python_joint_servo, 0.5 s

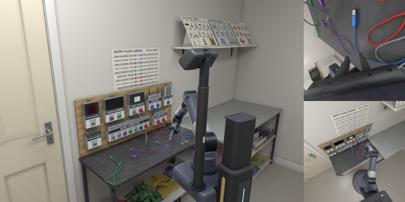R joints 19 62 64 26 91 -67, 510 -47 53, -37 59 -71, 49 -53 -69, 31. Torso joints 442. Base. Camera -828 842 820, 85 -46 -27, -48 -88 0
arm.servo_j([0.325, 1.081, 1.119, 0.460, 1.588, -1.166])
arm.gripper.move(0.031)
torso.move(0.442)
base.move(0.000, 0.000, 0.000)

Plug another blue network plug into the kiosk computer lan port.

arm.servo_j([0.295, 0.799, 1.507, 0.554, 1.019, -1.313])
